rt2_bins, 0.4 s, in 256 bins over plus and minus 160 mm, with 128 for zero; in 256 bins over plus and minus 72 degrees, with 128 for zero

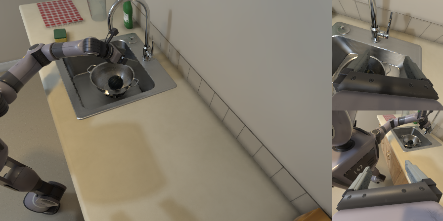R 324 -43 1178, -41 78 -48, 81 55 20, 94. L 409 697 1032, 45 67 -59, 81 -58 -4, 94. Camera 752 -92 1691, -10 63 -77, 96 27 9

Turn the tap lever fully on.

0 128 128 128 128 128 128 0 157 163 158 141 125 125 0
